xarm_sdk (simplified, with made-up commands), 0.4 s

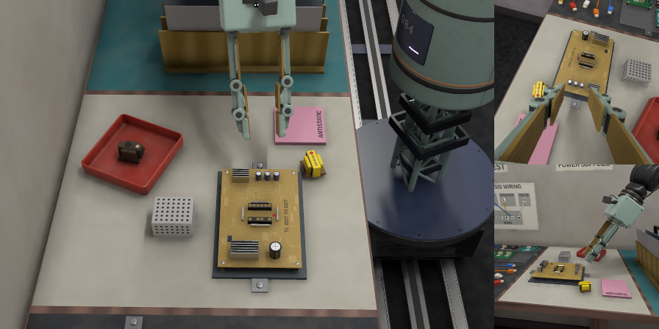R 645 274 109, 16 52 -84, 96 -28 0, 48. Base. Camera 993 1016 941, -26 -60 -75, -92 39 0
arm.set_servo_cartesian([645.0, 274.1, 108.6, 179.7, -33.1, 73.9])
arm.set_gripper_position(231)
base.move(0.0, 0.0, 0.0)

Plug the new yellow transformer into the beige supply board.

arm.set_servo_cartesian([573.6, 309.3, 100.8, 179.9, -33.1, 81.0])
arm.set_gripper_position(230)
base.move(0.1, 0.1, 0.0)
